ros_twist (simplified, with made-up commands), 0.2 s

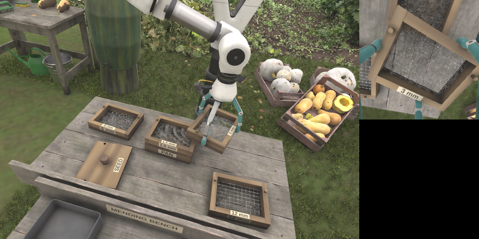R 462 -59 926, 0 1 -100, -89 46 1, 154, tips 0 -81 202, 74 41 201, -74 41 201. Camera 1041 -203 1460, -75 3 -66, -5 99 10

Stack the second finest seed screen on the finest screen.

twist: {linear: {x: -0.018, y: -0.172, z: 0.005}, angular: {x: -0.02, y: -0.02, z: -1.50}}
gripper: {position: 0.139}
thumb: {thumb_x: 0.000, thumb_y: 0.000, thumb_z: 0.000}
index: {index_x: 0.000, index_y: 0.000, index_z: 0.000}
middle: {middle_x: 0.000, middle_y: 0.000, middle_z: 0.000}
